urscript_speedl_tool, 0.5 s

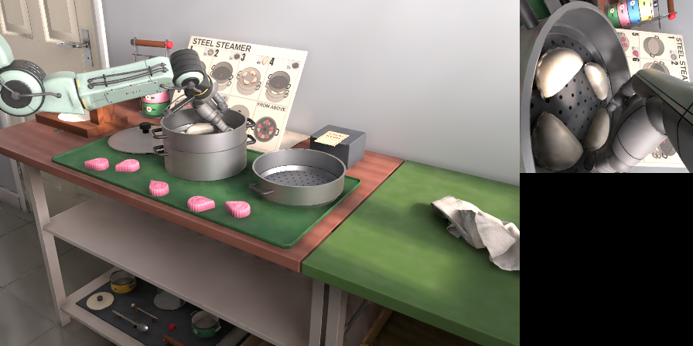R -94 456 1240, 55 81 21, -35 0 94, 54, tips 19 6 149, 19 106 150, 8 52 90, -13 48 80. Camera 558, 0 43 90, 100 -1 0

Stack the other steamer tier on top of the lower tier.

speedl(in_tool([-0.049, -0.020, -0.054, 0.30, 0.22, 0.38]), a=5)
rq_move(136)
set_thumb([0.000, 0.000, 0.000])
set_index([0.000, 0.000, 0.000])
set_middle([0.000, 0.000, 0.000])
set_ring([0.000, 0.000, 0.000])
